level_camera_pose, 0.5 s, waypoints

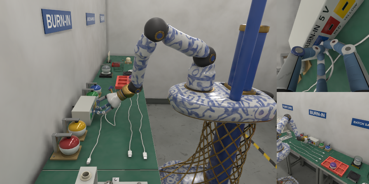R -207 483 915, -82 57 -4, 57 82 4, 4, tips 0 -3 141, 13 2 145, -13 1 146. Base. Camera 535, 1 37 93, 100 -4 0
R448621479418557496557582504004t500500500i500500500m500500500 B500500500

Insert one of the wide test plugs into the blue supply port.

R448621479418557496557582504022t500483506i504506501m494507501
